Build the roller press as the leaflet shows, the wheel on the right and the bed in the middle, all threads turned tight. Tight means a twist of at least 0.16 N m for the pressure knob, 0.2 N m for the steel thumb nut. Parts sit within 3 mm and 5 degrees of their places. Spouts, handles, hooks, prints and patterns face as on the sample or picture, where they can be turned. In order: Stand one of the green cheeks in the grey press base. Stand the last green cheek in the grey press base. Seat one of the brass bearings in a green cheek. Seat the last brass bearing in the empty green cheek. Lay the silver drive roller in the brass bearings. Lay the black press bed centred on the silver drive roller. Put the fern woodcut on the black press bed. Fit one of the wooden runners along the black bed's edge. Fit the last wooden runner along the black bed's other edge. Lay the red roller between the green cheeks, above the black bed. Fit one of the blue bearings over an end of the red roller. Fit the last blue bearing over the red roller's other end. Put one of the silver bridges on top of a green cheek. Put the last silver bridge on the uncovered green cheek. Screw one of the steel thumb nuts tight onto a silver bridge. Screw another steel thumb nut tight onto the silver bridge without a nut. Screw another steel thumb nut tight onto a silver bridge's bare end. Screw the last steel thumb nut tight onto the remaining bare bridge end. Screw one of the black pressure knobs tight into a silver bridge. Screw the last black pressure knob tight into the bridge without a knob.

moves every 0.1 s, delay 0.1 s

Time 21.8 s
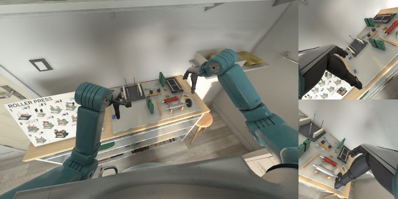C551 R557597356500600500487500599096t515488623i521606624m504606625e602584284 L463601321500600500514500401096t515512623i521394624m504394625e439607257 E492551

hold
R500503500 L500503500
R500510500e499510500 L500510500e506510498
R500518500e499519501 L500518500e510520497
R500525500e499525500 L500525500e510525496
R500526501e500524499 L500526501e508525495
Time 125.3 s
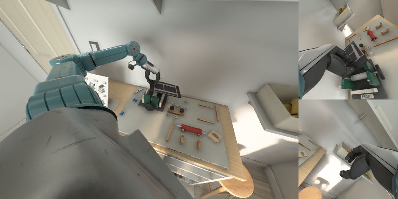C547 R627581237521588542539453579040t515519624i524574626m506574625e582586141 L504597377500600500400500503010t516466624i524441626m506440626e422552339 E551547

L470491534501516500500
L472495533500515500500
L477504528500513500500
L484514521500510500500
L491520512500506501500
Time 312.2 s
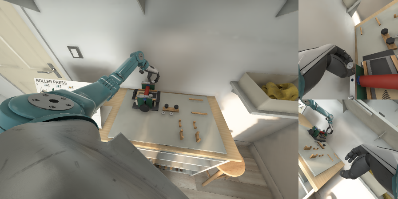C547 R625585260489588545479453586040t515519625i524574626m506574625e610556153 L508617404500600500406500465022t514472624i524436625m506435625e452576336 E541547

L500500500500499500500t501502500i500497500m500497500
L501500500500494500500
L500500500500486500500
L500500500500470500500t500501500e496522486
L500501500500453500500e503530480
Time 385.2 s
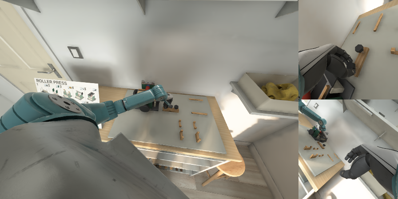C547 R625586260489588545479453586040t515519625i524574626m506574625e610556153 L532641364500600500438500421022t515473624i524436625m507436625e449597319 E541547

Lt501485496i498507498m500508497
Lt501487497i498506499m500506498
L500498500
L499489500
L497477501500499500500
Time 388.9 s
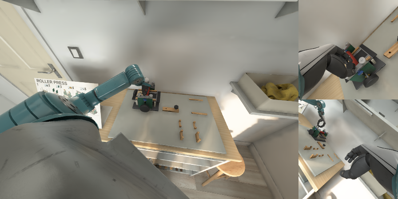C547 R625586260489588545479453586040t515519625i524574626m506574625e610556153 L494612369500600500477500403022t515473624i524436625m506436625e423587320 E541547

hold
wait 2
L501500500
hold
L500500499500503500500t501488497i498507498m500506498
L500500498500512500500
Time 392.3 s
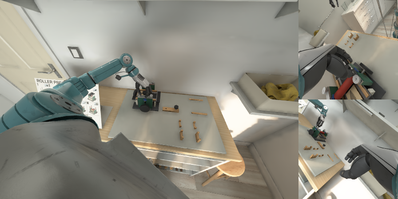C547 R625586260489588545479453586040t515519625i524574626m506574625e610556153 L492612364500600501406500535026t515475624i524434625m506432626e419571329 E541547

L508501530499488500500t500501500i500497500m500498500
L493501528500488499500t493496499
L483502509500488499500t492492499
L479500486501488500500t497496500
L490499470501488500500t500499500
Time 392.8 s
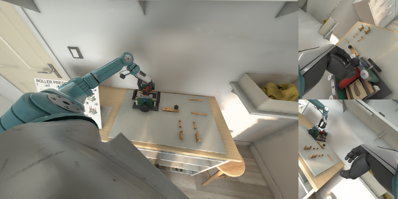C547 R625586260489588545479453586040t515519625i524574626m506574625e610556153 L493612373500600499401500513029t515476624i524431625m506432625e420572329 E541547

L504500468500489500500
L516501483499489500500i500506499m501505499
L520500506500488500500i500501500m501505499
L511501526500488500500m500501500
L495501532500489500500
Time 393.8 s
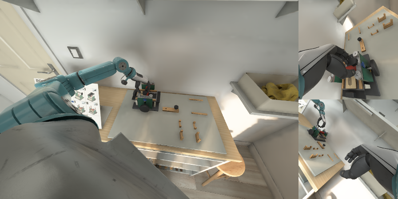C547 R625586260489588545479453586040t515519625i524574626m506574625e610556153 L490612370500600501405500469032t514475624i524424626m506432625e408564323 E541547

L521502489499489500500
L514500514500489500500i500501500m501506499
L500500529500488500500i500499500m500502499
L483500526500488500500m500500499
L474500515501488500500t494496499m500499500
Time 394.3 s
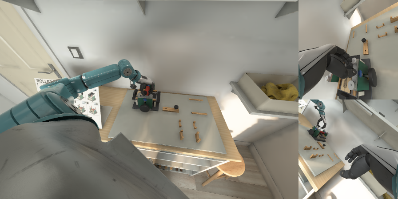C547 R625586260489588545479453586040t515519625i524574626m506574625e610556153 L496612369500600499413500450032t521479625i524432625m507432625e412569324 E541547

L481501494500489500500t493493499
L497501476500489500500t498497500
L516501472500488501500t500499500
L526502479499488501500t501501500i500509499
L523501498499489500500i500507499
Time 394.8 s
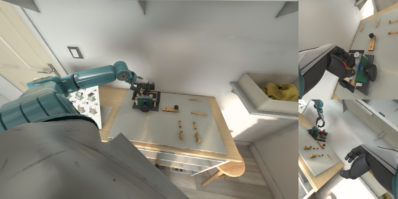C547 R625586260489588545479453586040t515519625i524574626m506574625e610556153 L492612367500600501427501432033t514474624i524426626m506426626e407566321 E541547

L509500518500489500500i500502500m500506499
L489500525500488500500i500499500m500502500
L474501518500488500500
L471501503501488500500t495496500m500499500
L483501487500489500500t495494499
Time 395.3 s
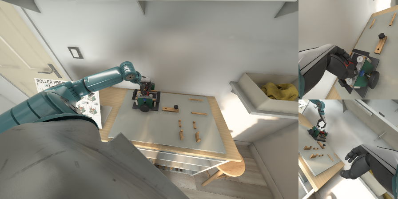C547 R625586260489588545479453586040t515519625i524574626m506574625e610556153 L491612372500600500445500416032t517479625i524431625m507432625e409570322 E541547

L507500478500489500500t499497500
L526500479500488501500t500499500i500503500
L532501491499489500500t501500500i500509499
L524501506499489500500t501501500i499508499
L501500518500489500500i500502500m500506499
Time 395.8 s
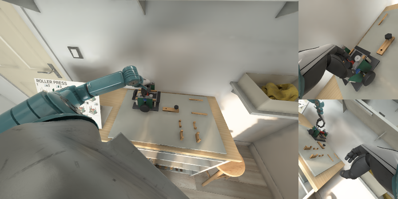C547 R625586260489588545479453586040t515519625i524574626m506574625e610556153 L496612366500600500462500407031t515474624i524430626m506427626e417578323 E541547

L480499519500489500500i500499500m500502500
L469500506500488500500
L471500493500488501500t495496499m500499500
L493501483500488500500t496494499
L515501481500488500500t499498500
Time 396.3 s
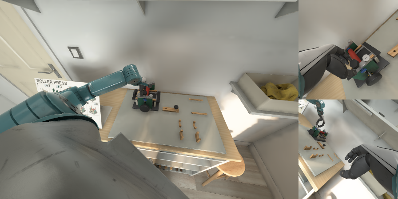C547 R625586260489588545479453586040t515519625i524574626m506574625e610556153 L489612370500600500483500401030t516477624i524432625m506432625e416578322 E541547

L531500492500488500500
L534501503499489500500i500507499
L518501513499490500500i500508499
L495500518500489501500i500502500m500505499
L474499509500489500500
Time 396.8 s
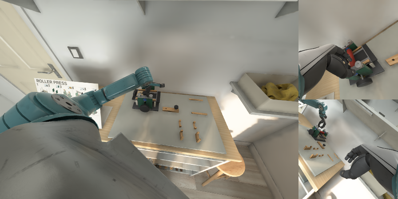C547 R625586260489588545479453586040t515519625i524574626m506574625e610556153 L498613369500600500505500400029t515475624i524432625m506429626e432587325 E541547

L470500497500490500500i500499500m500501500e478494495
L487500492501493501500i500499500
L509500493t497495499
L514501496500500500500t499497499
L507500498t500499500
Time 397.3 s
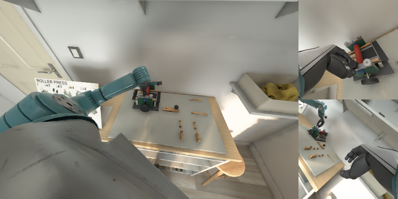C547 R625586260489588545479453586040t515519625i524574626m506574625e610556153 L492612369500600501520501402029t515476625i524432625m506431625e430586324 E541547

hold
Lt500501500
Lt500499500
Lt500495500i500505500
L500500500500502500500
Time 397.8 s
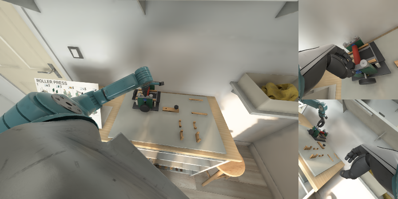C547 R625586260489588545479453586040t515519625i524574626m506574625e610556153 L493612368500600500520500402029t515475624i524431625m506431626e431587324 E541547

L500500500500504500500t500495500i500501500
L500500499500506500500t501492498i499504499m500505499
L500500499500509500500t502478492i498511496m500512495
L500500500500513500500t504467485i497519494m499518493
L500500500500520500500t504466484i498520493m499518492
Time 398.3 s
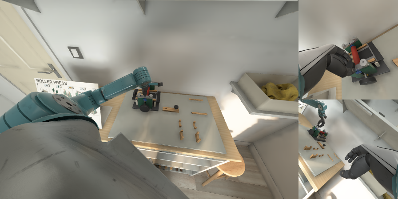C547 R625586260489588545479453586040t515519625i524574626m506574625e610556153 L493612368500600500511500401022t515470624i524433625m506432625e428586324 E541547

L501500500500526500500t504469487i498519494m499516494
L501500500500530500500t503476491i498515496m500512496
L501499500500531500500m501511496
L501500500500531500500t503478492i497514496m501510497
L501500500499531499500t503479493i498513496m500509497
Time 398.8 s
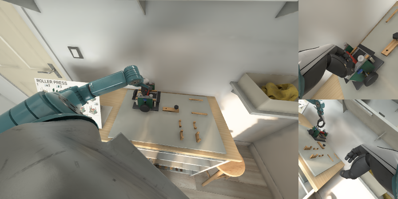C547 R625586260489588545479453586040t515519625i524574626m506574625e610556153 L493612368499600501465500406020t514469624i524434626m506434625e416577323 E541547

L501500500499532499500t504478492m500510496
L502500499500532500500t504481493i498511496m500509496
L502500499500531500500t504480493i498511497
L502499499500531500500t505477491i498513496m500510496
L501499499500532500500t506470488i497516495m500513495
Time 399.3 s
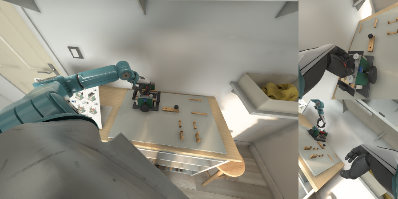C547 R625586260489588545479453586040t515519625i524574626m506574625e610556153 L493613369499600500420500440020t513470624i524434625m506435625e408565323 E541547

L502499498500532499500t506468486i497517494
L502499498500532499500
L502499498499532500500
L502499498499532501500t506469487
L502499498500532501500t505470488i497516495m500512495
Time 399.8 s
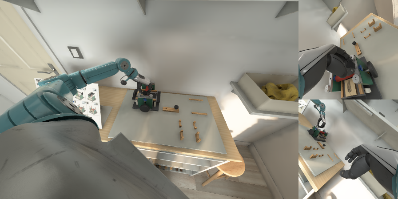C547 R625586260489588545479453586040t515519625i524574626m506574625e610556153 L493613369500600500400500493020t514470624i524435625m506435625e413566326 E541547

L502499497500532500500t505472488i498515495m500511495
L502499497500532500500t504473489m500510496
L502499497499532501500t503474490i498515495m500509496
L501499496499533501500t501474490
L501499495500528501500m501508497
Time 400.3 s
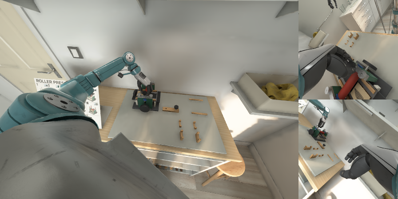C547 R625586260489589545479453586040t515519625i524574626m506574625e610556153 L493613369500600500415500553020t519470624i524434625m505436624e429571333 E541547

L500499495500520501500t498475490i498515495m501507497
L500499495499514501500
L500499499500500500500
Lt495474490
hold
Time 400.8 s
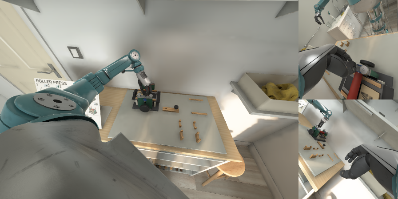C547 R625586260489588545479453586040t515519625i524574626m506574625e610556153 L493613369501600501428500570020t520470624i523433625m505437625e434571335 E541547

hold
L500499498
Lt497476491
L500499498500500500500t497488497i499507499m500503499
L500499498500498500500t500501500i500499500m500499500
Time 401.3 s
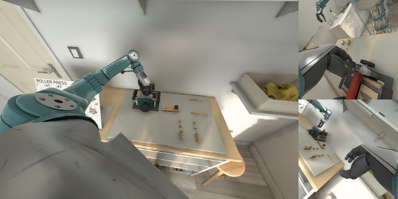C547 R625586260489588545479453586040t515519625i524574626m506574625e610556153 L493613370501600501426500568020t519470624i524433625m505437625e433571335 E541547

hold
L500499499500502501500t500501500i500498500m500498500
L500498499500503501500t500501500i500498500m500498500
L500497499t500502500i500497500m500497500
L499495499t498506500i500495500m501493500
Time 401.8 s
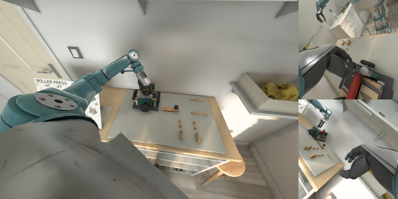C547 R625586260489588545479453586040t515519625i524574626m506574625e610556153 L494612369501600501427500568027t519474625i524430626m505434625e433571335 E541547

L499493500t496507500i500498500m501494500
L500490500t497504500i500499500
L500488500t498501500
L500488500
L500490500
